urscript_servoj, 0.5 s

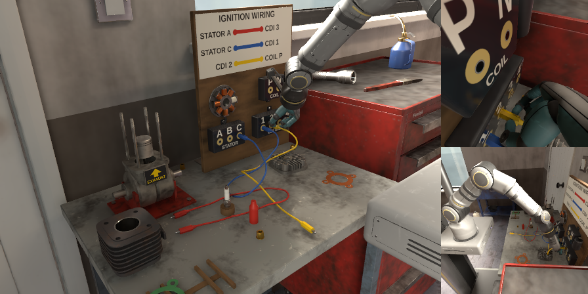R joints 9 44 9 95 -58 24 153, 611 -48 86, 54 35 -77, 1 -91 -41, 4, tips 15 27 90, 15 50 93, 6 38 53. Torso joints 585. Base. Camera -74 629 440, 75 -53 -39, -59 -81 -5
servoj([0.1549, 0.7602, 0.1578, 1.6497, -1.0041, 0.4245, 2.6643])
rq_move(242)
set_thumb([0.015, 0.027, 0.090])
set_index([0.015, 0.050, 0.093])
set_middle([0.006, 0.038, 0.053])
set_torso([0.585])
set_base([0.000, 0.000, 0.0000])

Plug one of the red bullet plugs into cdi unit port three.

servoj([0.1550, 0.7588, 0.1584, 1.6502, -1.0035, 0.4252, 2.6638])
rq_move(221)
set_thumb([0.015, 0.023, 0.090])
set_index([0.014, 0.055, 0.092])
set_middle([0.006, 0.037, 0.060])
